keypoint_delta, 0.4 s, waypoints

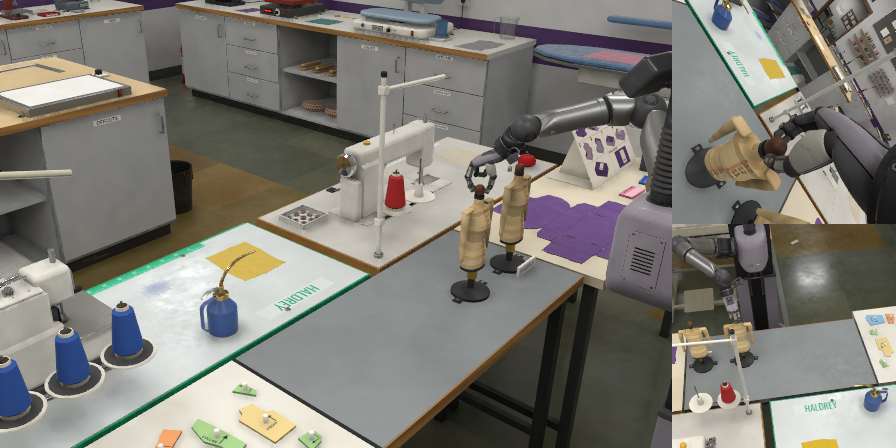R 378 718 1719, 0 100 0, -88 0 48, 23, tips 12 21 104, 20 56 105, 5 56 106, -8 33 55. Base. Camera 1795, 0 43 90, 100 0 0

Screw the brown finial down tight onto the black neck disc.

R500501500482499493518499505t501509498i499494499m500493498r500500500 B500500500
